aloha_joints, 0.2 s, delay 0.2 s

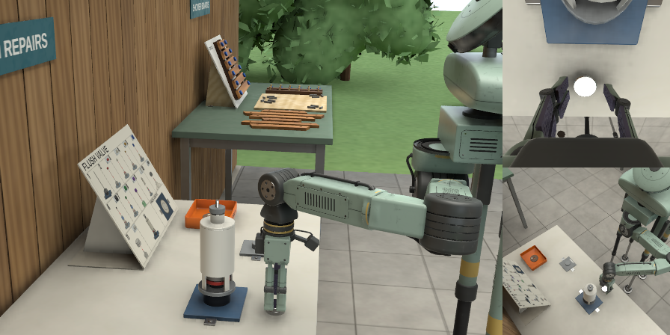R joints -88 99 88 128 -99 -86 -40, 573 152 38, 0 0 -100, 1 -100 0, 60. Torso joints 604. Base. Camera 496 1372 691, 11 -95 -29, -99 -12 2
[-1.539, 1.737, 1.531, 2.229, -1.725, -1.499, -0.698, 0.50, 0.604, 0.000, 0.000, 0.000]

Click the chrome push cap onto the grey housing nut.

[-1.534, 1.718, 1.564, 2.226, -1.696, -1.492, -0.688, 0.25, 0.604, 0.000, 0.000, 0.000]
